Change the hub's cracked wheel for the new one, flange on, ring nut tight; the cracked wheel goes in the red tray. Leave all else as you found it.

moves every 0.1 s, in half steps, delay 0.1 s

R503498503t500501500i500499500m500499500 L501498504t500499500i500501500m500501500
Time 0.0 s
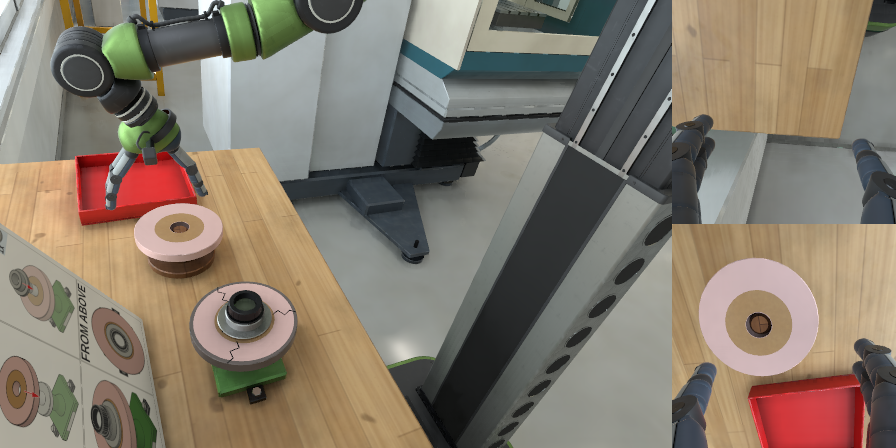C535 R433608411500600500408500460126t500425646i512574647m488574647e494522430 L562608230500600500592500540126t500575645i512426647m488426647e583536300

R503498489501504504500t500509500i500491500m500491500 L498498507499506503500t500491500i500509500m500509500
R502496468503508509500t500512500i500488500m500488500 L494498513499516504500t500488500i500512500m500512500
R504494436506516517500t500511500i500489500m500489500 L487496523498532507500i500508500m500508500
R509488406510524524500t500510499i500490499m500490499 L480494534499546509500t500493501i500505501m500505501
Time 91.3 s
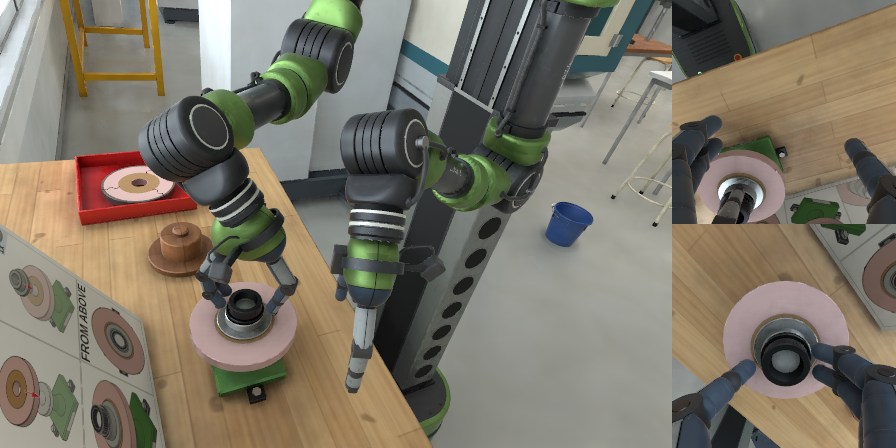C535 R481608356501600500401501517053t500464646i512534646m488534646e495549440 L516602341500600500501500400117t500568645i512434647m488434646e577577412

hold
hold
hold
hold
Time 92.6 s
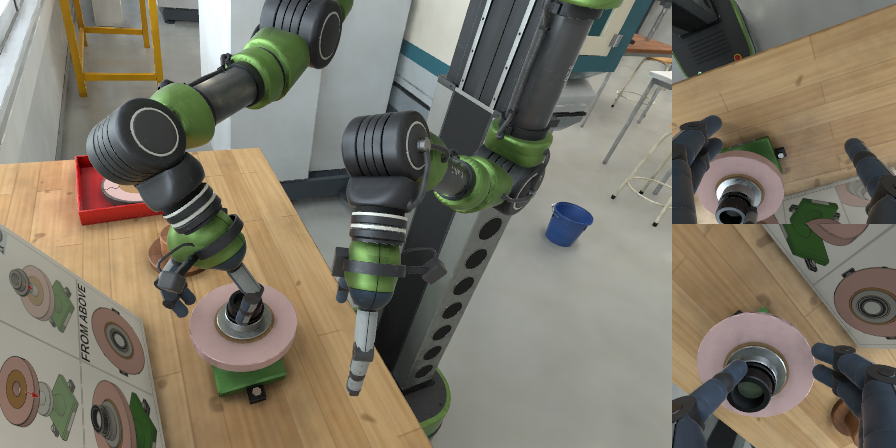C535 R468608351501600499402501518060t500457646i512534646m488534646e487537432 L516602341500600500502500400117t500568645i512434647m488434646e577577411

R490502577t500511499
R519500572
R544498551t500499500
R557498525t500495500
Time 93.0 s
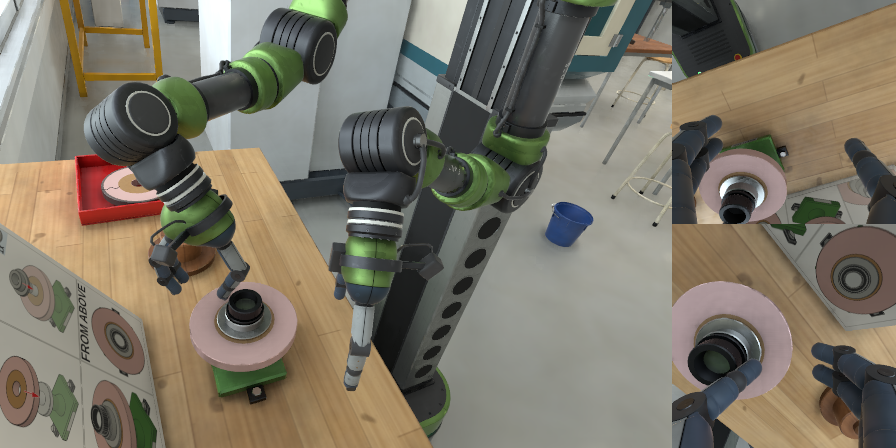C535 R466609362501600499402501517047t500471645i512534646m488534646e487546440 L515602342500600500501500400117t500568645i512434647m488434646e577577412

R559500501
R555500482t500492501
R547500463t500488502
R534498449t500484503
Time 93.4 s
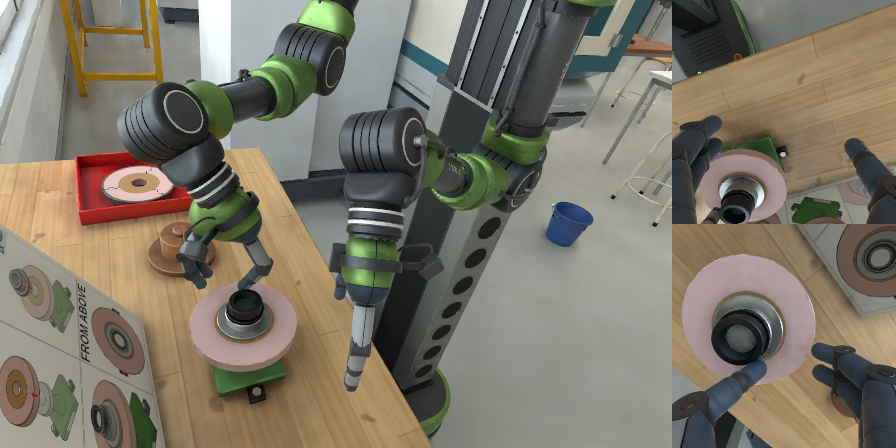C535 R473609364501600501401501516042t500475643i512534646m488534646e492552445 L515602342500600500501500400117t500568645i512434647m488434646e577577412

R515498436t500484502
R493500439t500492501
R474500454t500499500
R461498471t500503500
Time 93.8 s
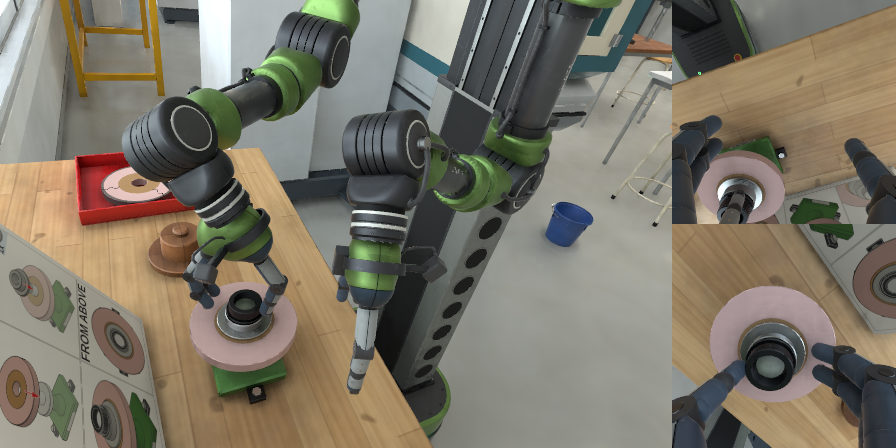C535 R476609355501600500401501516061t500456646i512534646m488534646e492546438 L516602341500600500502500400117t500568645i512434647m488434646e577577411

R451496491t500505500
R446496507t500507500
R446496528t500511500
R453498549t500515499
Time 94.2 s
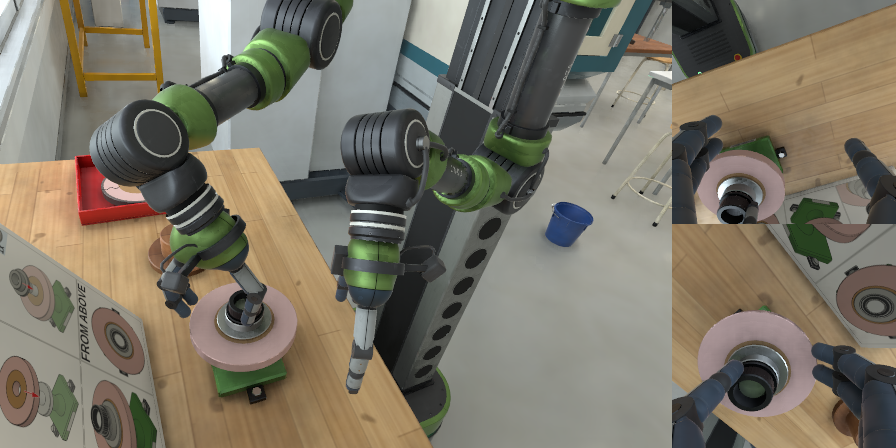C535 R469609351501600499402501517065t500452646i512534646m488534646e488537432 L516602341500600500502500400117t500568645i512434647m488434646e577577411

R475500571t500516499
R505502585t500512498
R537500568
R556498541t500501500
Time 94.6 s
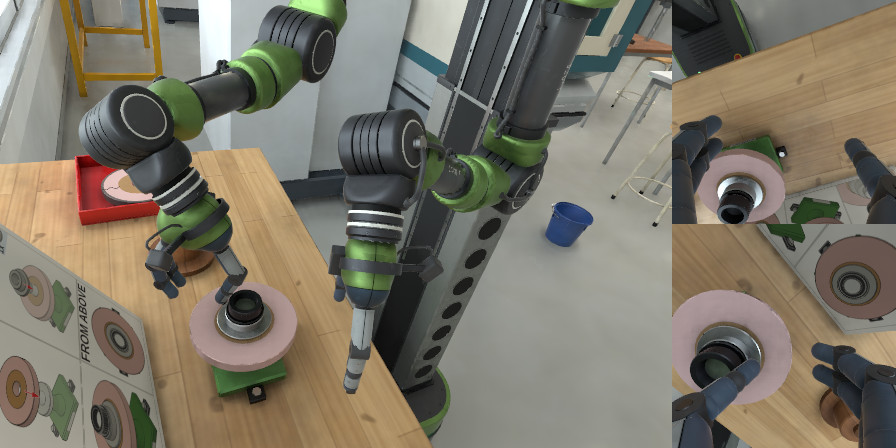C535 R465609360501600499402501518048t500469645i512534646m488534646e487545439 L515602342500600500501500400117t500568645i512434647m488434646e577577412

R562500509t500496501
R557500488t500494501
R547500470t500490501
R537500452t500485502
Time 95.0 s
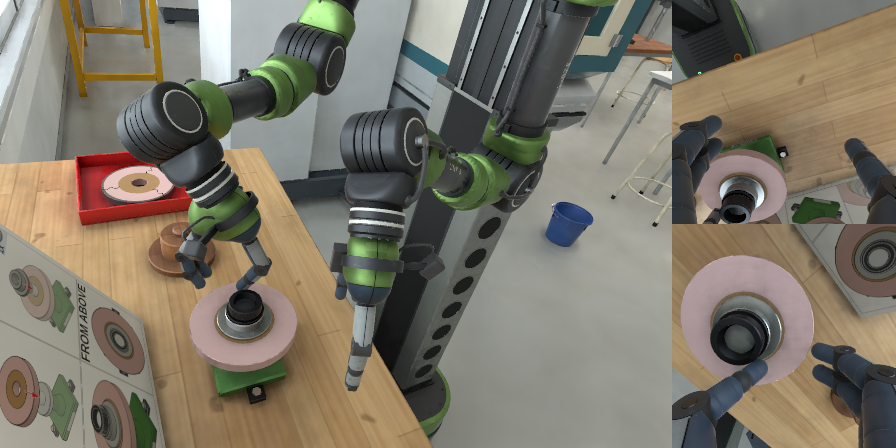C535 R473609364501600501401501517041t500476643i512534646m488534646e492552445 L515602342500600500501500400117t500568645i512434647m488434646e577577412

R520498441t500483502
R501498432t500488501
R477500444
R467500458t500502500
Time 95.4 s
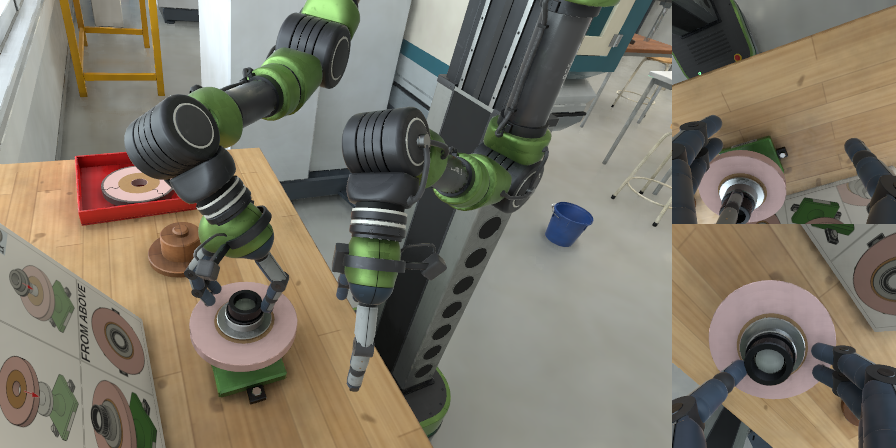C535 R477609356501600500401501516061t500456646i512534646m488534646e493547439 L516602341500600500502500400117t500568645i512434647m488434646e577577411

R472496465t500504500
R490496470t500506500
R520494485t500506500
R546496506t500505500
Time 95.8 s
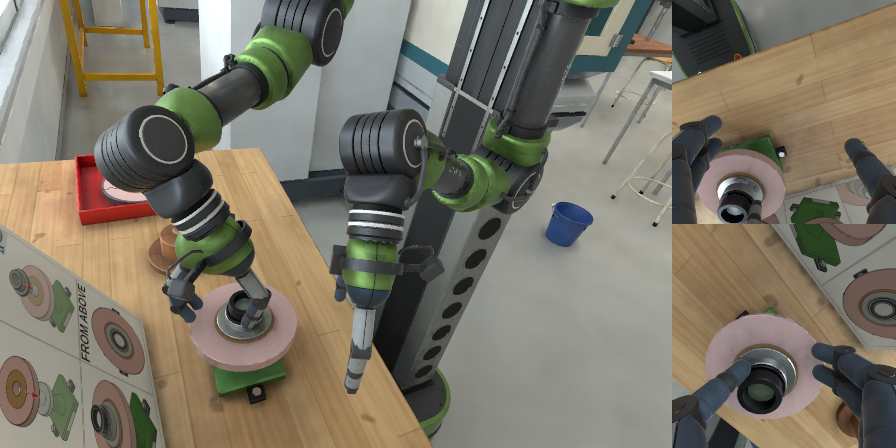C535 R473609349501600500401501517057t500460646i512534646m488534646e489535431 L515602342500600500501500400117t500568645i512434647m488434646e577577411

R553498533
R547500552
R528498548
R515498533
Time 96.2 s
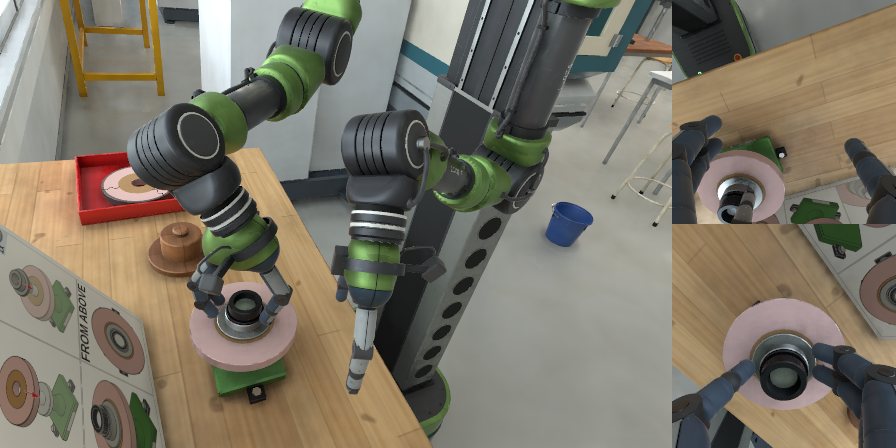C535 R480609353501600500401501517053t500464646i512534646m488534646e493544436 L516602341500600500502500400117t500568645i512434647m488434646e577577412

R505498515
hold
hold
hold
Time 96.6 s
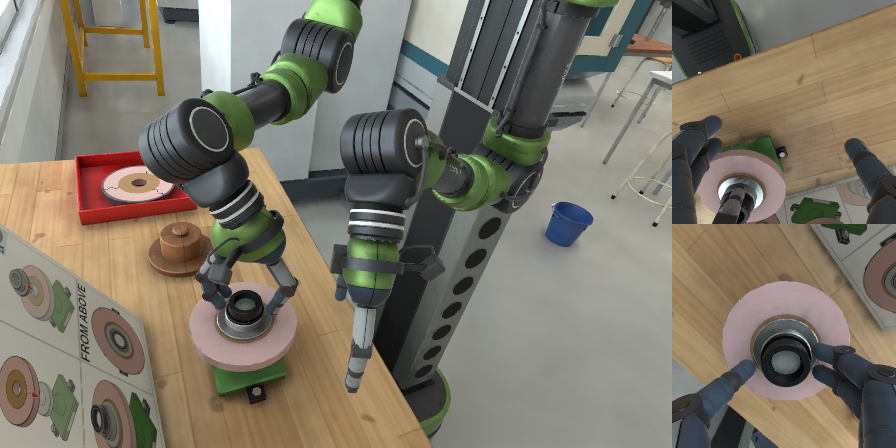C535 R481609356501600500401501517053t500464646i512534646m488534646e495549440 L516602341500600500501500400117t500568645i512434647m488434646e577577411

hold
hold
R500496506
hold
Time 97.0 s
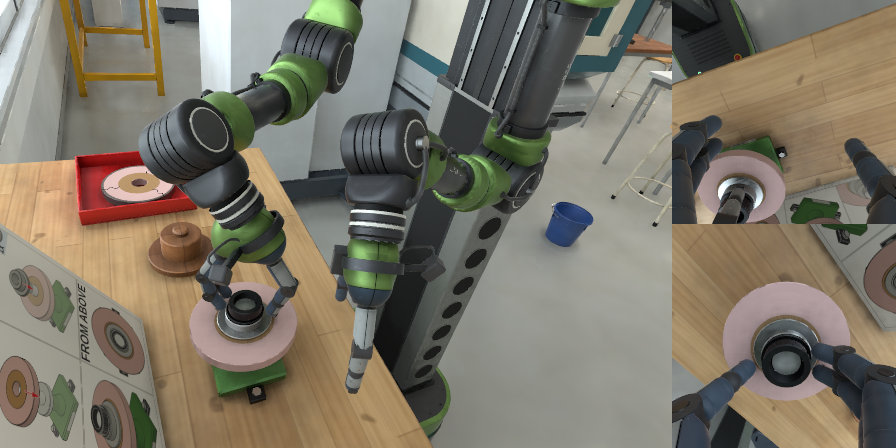C535 R481609356501600500401501517053t500464646i512534646m488534646e495549440 L516602341500600500501500400117t500568645i512434647m488434646e577577412

hold
hold
R476500491
R451500480
R436498477
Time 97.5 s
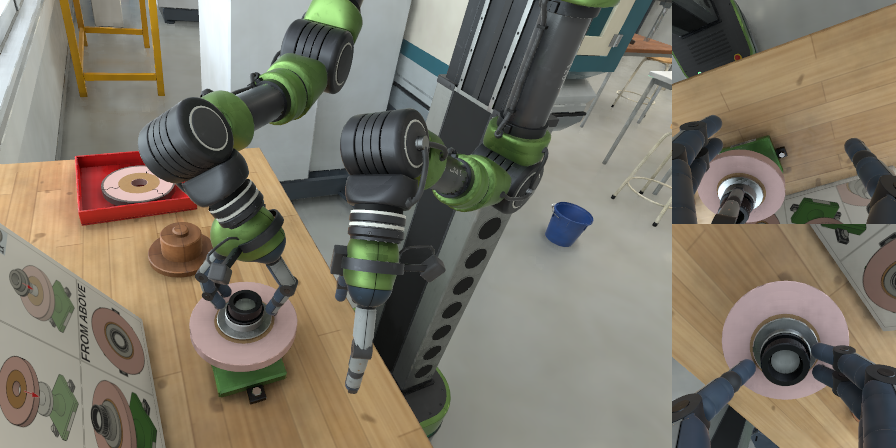C535 R480609356501600500401501517053t500464646i512534646m488534646e495548439 L516602341500600500501500400117t500568645i512434647m488434646e577577412

R432498485
R430498506t500507499
R430498525t500512499
R439500533t500516499
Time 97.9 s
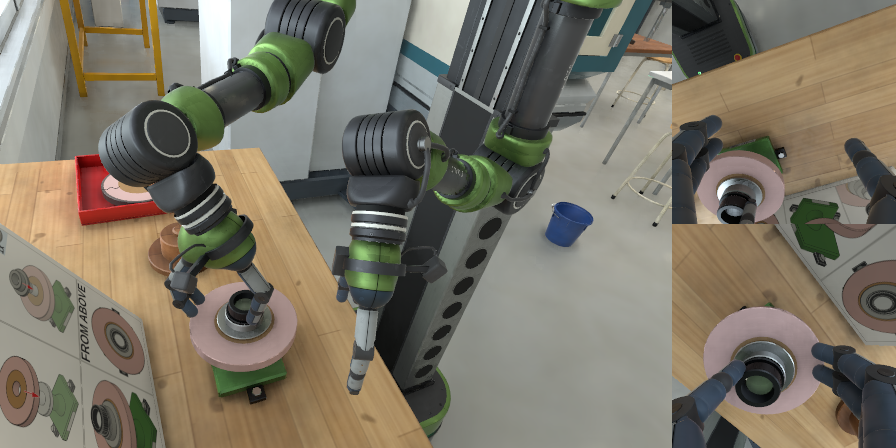C535 R471609351501600500401501517064t500453646i512534646m488534646e488538433 L516602341500600500502500400117t500568645i512434647m488434646e577577411

R458500526t500517499
R501498496t500510499
R536494461t500499500
R567498459501498502500t500495500
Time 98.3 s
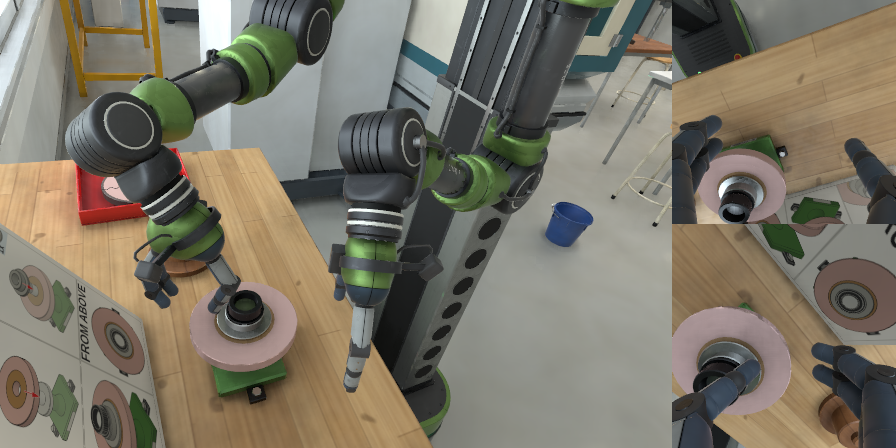C535 R463609354501600500402501518047t500470645i512534646m488534646e484535433 L515602342500600500501500400117t500568645i512434647m488434646e577577412

R580498474t500494501
R580500505
R571498542
R555498560
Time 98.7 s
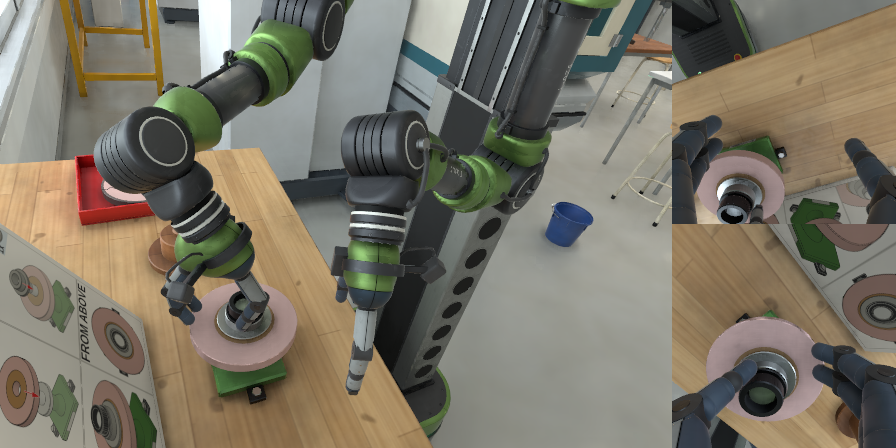C535 R474609349500600500401500517052t500465645i512534646m488534646e489535430 L516602341500600500501500400117t500568645i512434647m488434646e577577412

R534498552
hold
hold
R503500503
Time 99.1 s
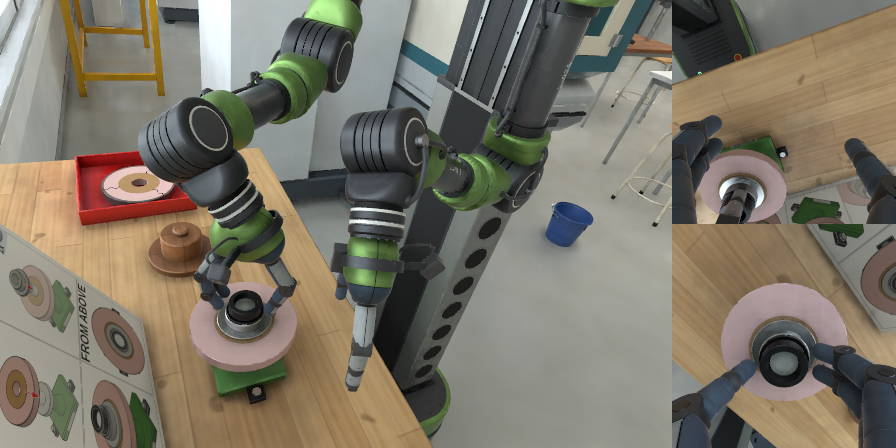C535 R481609356500600499401500517053t500464646i512534646m488534646e495549440 L516602342500600500501500400117t500568645i512434647m488434646e577577412

hold
hold
Rt500502500i500498500m500498500
R502498506500494500500t500504499i500497500m500497500
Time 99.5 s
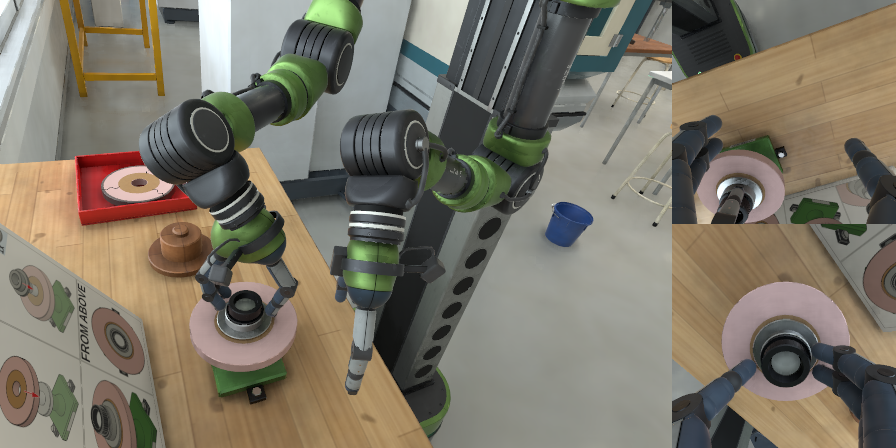C535 R481609356500600500401500517053t500464646i512534646m488534646e495549440 L516602341500600500502500400117t500568645i512434647m488434646e577577411

R499498504500458500500t500502500i500498500m500498500
R501500504500420500500t500505499i500496500m500496500
R501498502500422500500t500499500i500501500m500499500
R503498503i500501500m500501500
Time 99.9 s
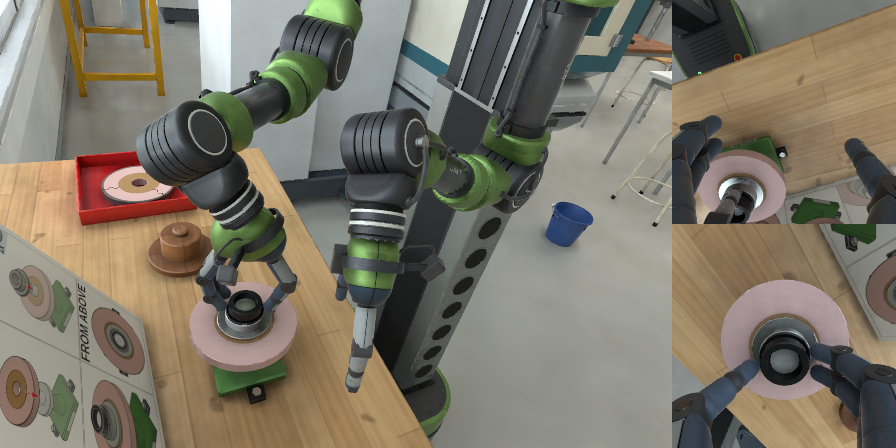C535 R481609356500600500400500500047t500468645i512532646m488532647e494546437 L516602342500600500501500400117t500568645i512434647m488434646e577577412

R504496505500478500500m500501500
R502496506t500504500i500496500m500496500
Rt500508500i500492500m500493500
Rt500506499i500495499m500495499
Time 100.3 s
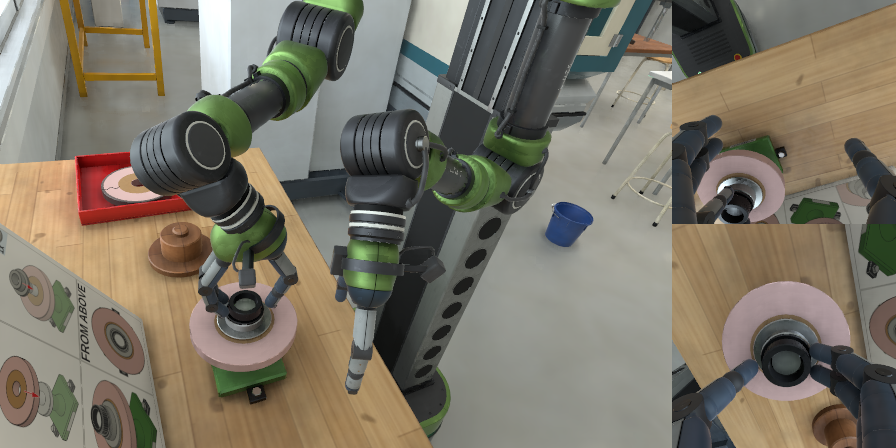C535 R481609356500600500403500477048t500467645i512532646m488531647e494541433 L516602341500600500501500400117t500568645i512434647m488434646e577577412

Rt500513497i500490498m500490498
Rt500520493i500483495m500484495
Rt500521492i500482495m500483495
R501498504500504500500t500523491i500479494m500481494
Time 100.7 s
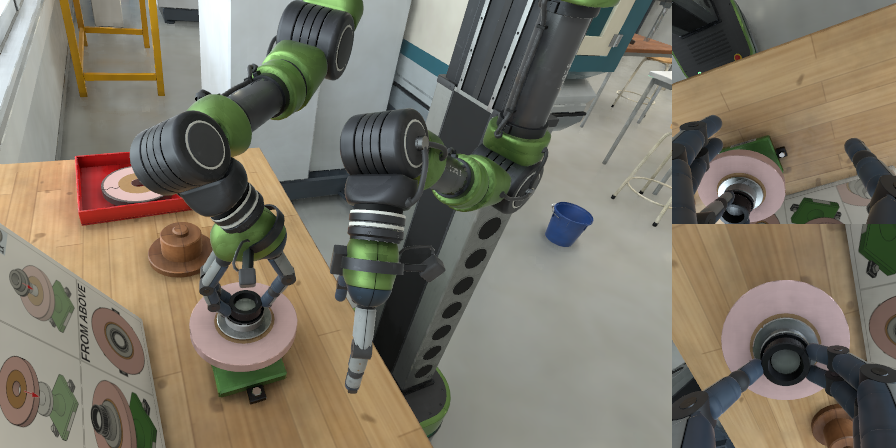C535 R481609357500600500403500477037t500474644i512528646m488527646e494541433 L516602341500600500501500400117t500568645i512434647m488434646e577577412

R501498502500522500500t500522492
R501498502500542500500
R501498502500558500500
R501498502499566498500
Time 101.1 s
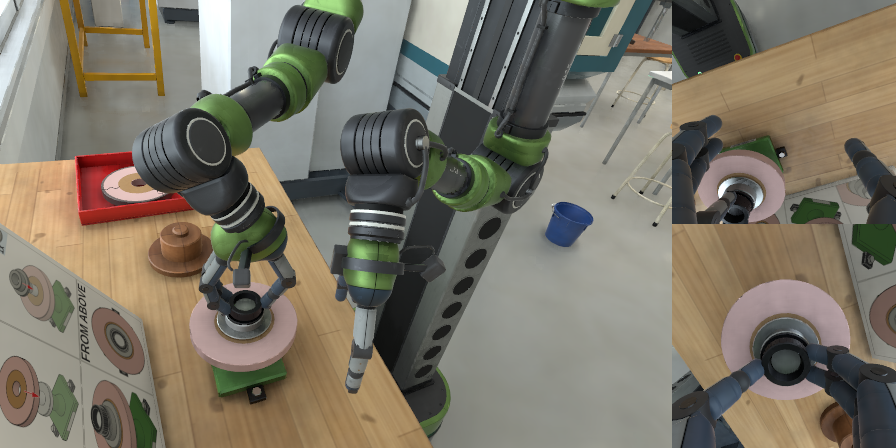C535 R481609357500600500401500490036t500474644i512528646m488526646e494543434 L516602341500600500501500400117t500568645i512434647m488434646e577577412

R501498502499568498500
R501498502497570499500
R501498502498570501500
R501498502500568500500
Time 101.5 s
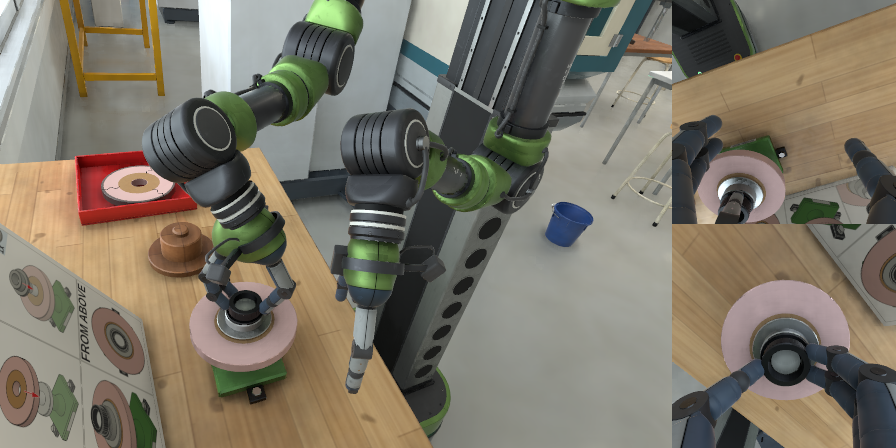C535 R481609356500600500404500526036t500474644i512528646m488526646e495550441 L516602341500600500502500400117t500568645i512434647m488434646e577577411

R499498503500556500500
R499498503499544498500
R499498504498532501500
R499498504500528500500
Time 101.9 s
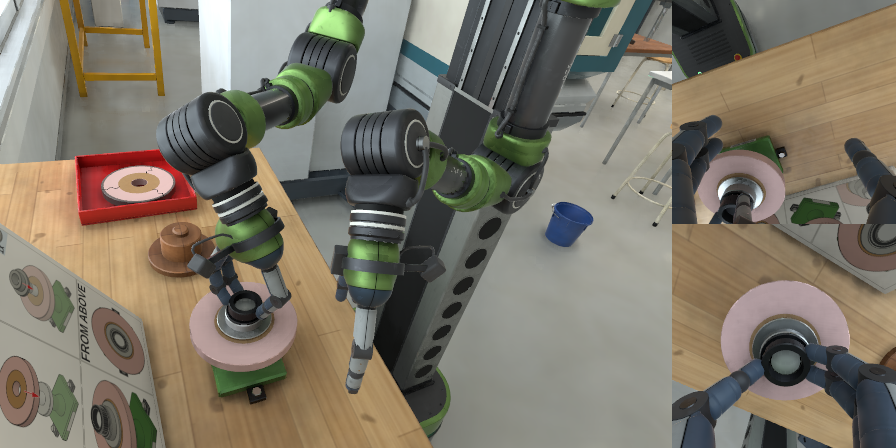C535 R481609356500600500415500553036t500474644i512527646m488526646e497555446 L516602341500600500502500400117t500568645i512434647m488434646e577577411

R501498504500492500500
hold
hold
R501498502500496500500
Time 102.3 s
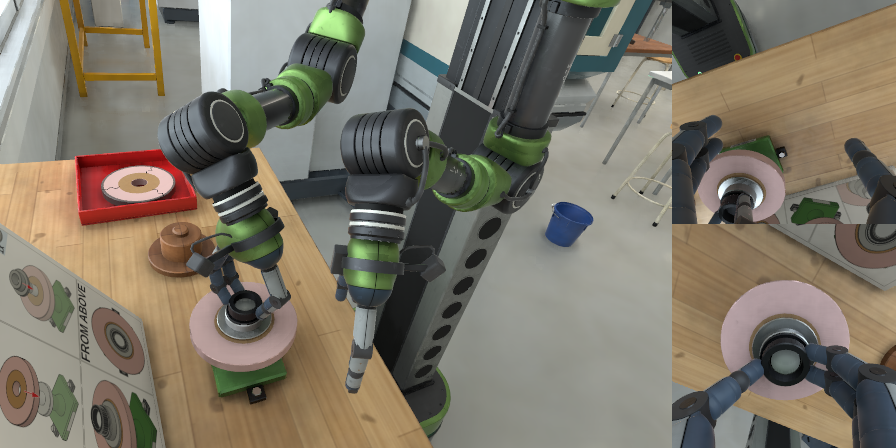C535 R481609356500600500415500552036t500474644i512528646m488526646e498555446 L516602341500600500501500400117t500568645i512434647m488434646e577577411

hold
Rt500513497i500489498m500490498
Rt500501500i500499500m500499500
Rt500499500i500501500m500501500
Rt500498500i500502500m500502500
Rt500497500i500503500m500503500
Rt500494500i500506500m500507500
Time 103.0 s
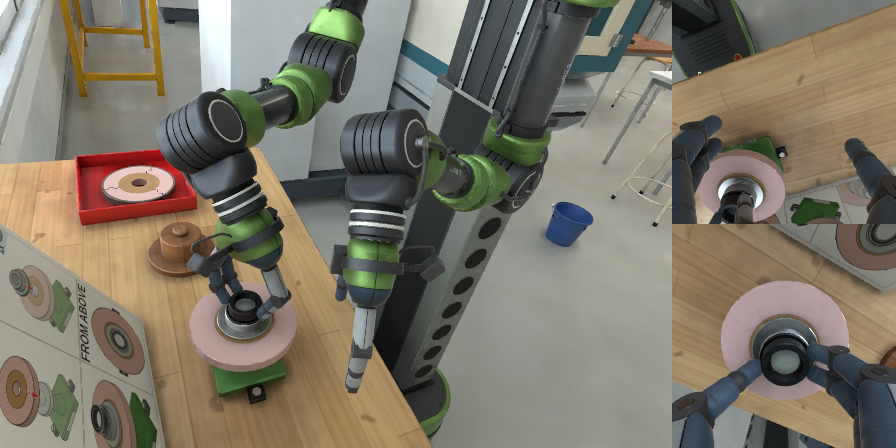C535 R481609356500600500415500552041t500471645i512530647m488528646e497555446 L516602341500600500501500400117t500568645i512434647m488434646e577577411

Rt500492500m500508500
Rt500494500m500506500
Rt500497501
hold
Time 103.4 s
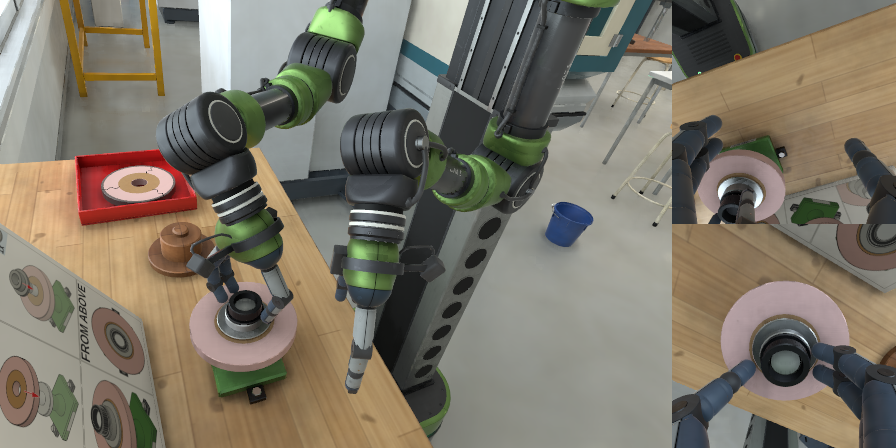C535 R481609356500600500415500552055t500463645i512535646m488535646e497555446 L516602341500600500501500400117t500568645i512434647m488434646e577577412

R501490504t500493500i500507500m500507500
R501472504t500493500
R504450505
R513432506i500503500
R523420513
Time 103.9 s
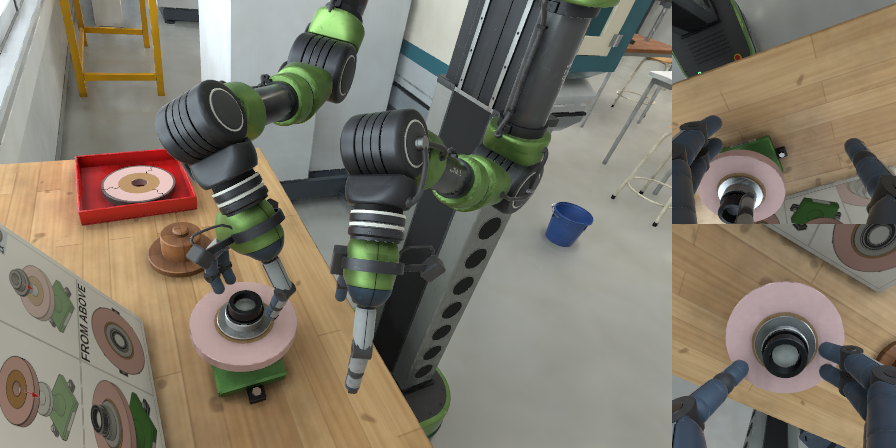C535 R481605356500600500415500552067t500457645i512541646m488541646e498555446 L516602341500600500501500400117t500568645i512434647m488434646e577577412

R535410518
R540410520
R538420519
R528442516
